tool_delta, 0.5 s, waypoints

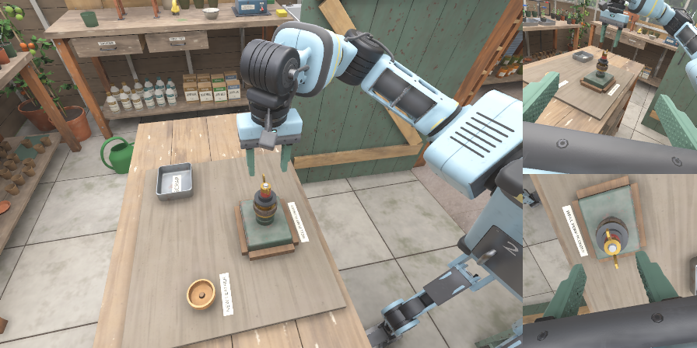R 16 376 392, 1 100 -1, -98 0 -18, 58. L 310 312 -33, -57 7 82, 82 0 57, 110. Base. Camera 604, 0 71 70, 100 -1 0

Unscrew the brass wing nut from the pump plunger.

R501504552499500498492 L500500500
